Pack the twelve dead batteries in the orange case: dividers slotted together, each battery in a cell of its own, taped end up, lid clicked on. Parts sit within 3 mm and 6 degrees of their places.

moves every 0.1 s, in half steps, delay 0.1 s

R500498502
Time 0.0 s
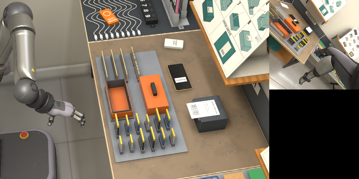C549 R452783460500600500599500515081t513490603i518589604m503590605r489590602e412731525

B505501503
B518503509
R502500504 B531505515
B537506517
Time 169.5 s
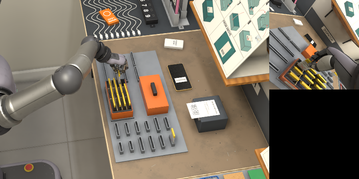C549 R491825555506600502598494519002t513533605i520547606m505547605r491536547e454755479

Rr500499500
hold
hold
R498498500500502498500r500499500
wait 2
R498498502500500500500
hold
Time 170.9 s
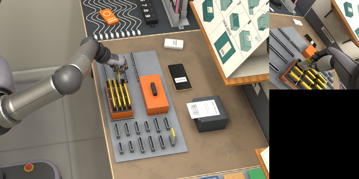C549 R491825555507600503598492520002t513533605i520547606m505547605r491534547e454755479

R498532500
R498540500
R498548500
R498548500
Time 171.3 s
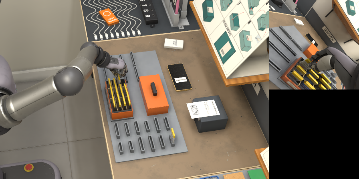C549 R491831555508600504598492520002t513533605i520547606m505547605r491534547e455757479

R498540502
R498530500
R498518500
R498510500
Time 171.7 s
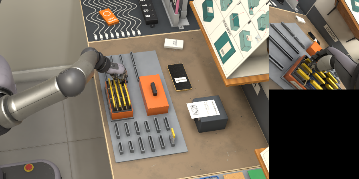C549 R491837555508600504598492520002t513533605i520547606m505547605r491534547e456760481

hold
hold
R500500500
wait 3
Rt499500500i500502500m500502500r500499501
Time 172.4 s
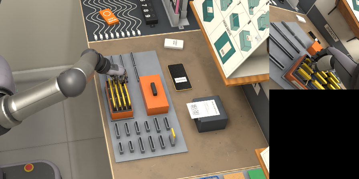C549 R491839555508600504598492520002t513533605i520547606m505547605r491534547e456761481

Rt499500500
Rt500501500m501502500
Rt500501500i500502500m501502500r500499501
Ri500502500m501502500
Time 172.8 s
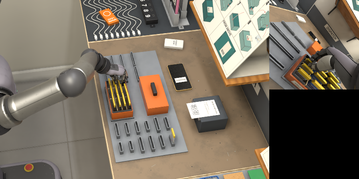C549 R491839555508600504598492520005t512532605i520549606m505550606r491533548e456761481

Ri500502500m500502500
Rr500499500
hold
Ri499501500m499500500
hold
Ri499502500
Rm499500500
Ri499501500
hold
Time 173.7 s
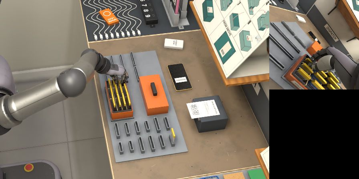C549 R491838555508600504598492520007t512533605i518553606m504552606r491532549e456761481

R498488502
R498470502
R502454496
R508446488
R525456469
